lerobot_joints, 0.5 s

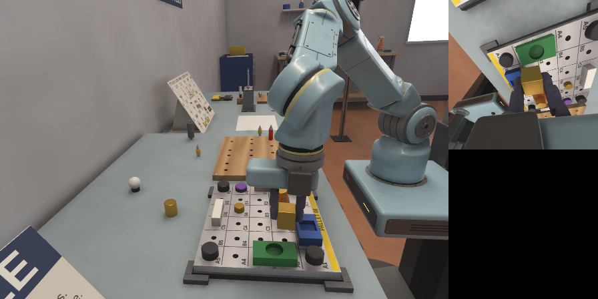R joints -22 46 49 83 -59 80 -31, 429 443 90, 1 0 -100, 100 -9 1, 27. Torso joints 465. Base. Camera 489 820 359, 13 -92 -38, -99 -12 -5
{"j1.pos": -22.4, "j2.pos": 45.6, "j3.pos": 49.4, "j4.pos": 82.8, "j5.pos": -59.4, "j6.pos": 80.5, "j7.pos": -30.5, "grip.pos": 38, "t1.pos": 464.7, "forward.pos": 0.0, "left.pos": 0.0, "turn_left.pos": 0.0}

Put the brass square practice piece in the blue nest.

{"j1.pos": -15.1, "j2.pos": 40.2, "j3.pos": 53.1, "j4.pos": 101.2, "j5.pos": -56.6, "j6.pos": 68.0, "j7.pos": -26.2, "grip.pos": 26, "t1.pos": 464.8, "forward.pos": 0.0, "left.pos": -0.1, "turn_left.pos": 0.0}
